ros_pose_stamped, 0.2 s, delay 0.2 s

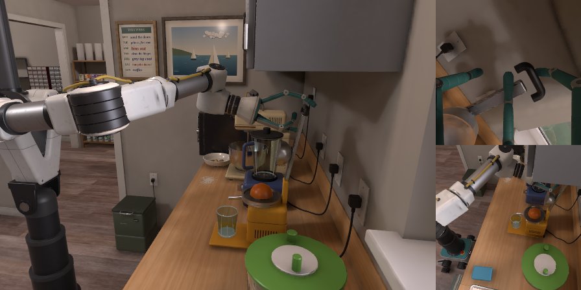R 871 10 399, 97 -7 -24, 6 -87 48, 92, tips 0 -61 199, 53 31 199, 30 -17 159. Camera 689 -831 571, -9 96 -27, 100 9 0
pose: {position: {x: 0.8707, y: 0.0098, z: 0.3987}, orientation: {x: 0.768, y: 0.177, z: 0.589, w: 0.178}}
gripper: {position: 0.0915}
thumb: {thumb_x: 0.0000, thumb_y: -0.0608, thumb_z: 0.1994}
index: {index_x: 0.0529, index_y: 0.0305, index_z: 0.1991}
middle: {middle_x: 0.0301, middle_y: -0.0173, middle_z: 0.1588}

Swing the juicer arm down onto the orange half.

pose: {position: {x: 0.8048, y: 0.0132, z: 0.3823}, orientation: {x: 0.776, y: 0.180, z: 0.578, w: 0.176}}
gripper: {position: 0.0907}
thumb: {thumb_x: 0.0000, thumb_y: -0.0606, thumb_z: 0.1994}
index: {index_x: 0.0503, index_y: 0.0290, index_z: 0.1999}
middle: {middle_x: 0.0310, middle_y: -0.0177, middle_z: 0.1572}
